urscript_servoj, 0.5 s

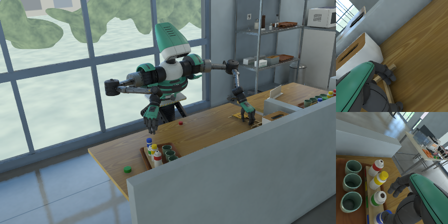R joints 115 77 -99 111 52 -88 84, 544 -430 159, 4 -7 -100, 63 -77 8, 40, tips 16 21 124, 24 75 125, 6 75 125, -10 40 65, -21 39 59. L joints 94 66 -97 107 49 -49 57, 585 272 15, 3 0 -100, -100 1 -3, 46, tips 15 -16 124, 24 -77 125, 7 -77 125, -10 -40 66, -22 -39 60. Torso joints 161. Base. Camera 1890 -1164 913, -78 48 -39, 54 84 -6
servoj([2.0094, 1.3525, -1.7227, 1.9322, 0.9071, -1.5278, 1.4678]) # right
rq_move(150) # right
set_thumb([0.016, 0.021, 0.124]) # right
set_index([0.024, 0.075, 0.125]) # right
set_middle([0.006, 0.075, 0.125]) # right
set_ring([-0.010, 0.040, 0.065]) # right
set_little([-0.021, 0.039, 0.059]) # right
servoj([1.6380, 1.1565, -1.6970, 1.8588, 0.8560, -0.8622, 0.9864]) # left
rq_move(132) # left
set_thumb([0.015, -0.016, 0.124]) # left
set_index([0.024, -0.077, 0.125]) # left
set_middle([0.007, -0.077, 0.125]) # left
set_ring([-0.010, -0.040, 0.066]) # left
set_little([-0.022, -0.039, 0.060]) # left
set_torso([0.161])
set_base([0.000, 0.000, 0.0000])

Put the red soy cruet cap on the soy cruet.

servoj([2.0031, 1.5046, -1.6810, 2.1588, 0.9710, -1.3702, 1.2145]) # right
rq_move(143) # right
set_thumb([0.015, 0.018, 0.124]) # right
set_index([0.024, 0.076, 0.125]) # right
set_ring([-0.010, 0.040, 0.066]) # right
servoj([1.6375, 1.1564, -1.6968, 1.8556, 0.8569, -0.8606, 0.9837]) # left
set_thumb([0.015, -0.017, 0.124]) # left
set_base([0.000, 0.000, 0.0007])
